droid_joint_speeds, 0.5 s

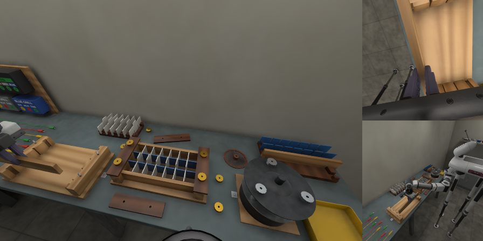R joints -105 101 82 62 84 102 132, 424 607 1019, 0 0 -100, 100 0 0, 11. Torso joints 607. Base. Camera 254 16 1410, 77 15 -63, 19 -98 0

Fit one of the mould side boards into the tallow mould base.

[-0.08, -0.12, 0.06, 0.20, 0.05, -0.12, -0.10, 1.00, 0.000, 0.000, 0.000, 0.000]
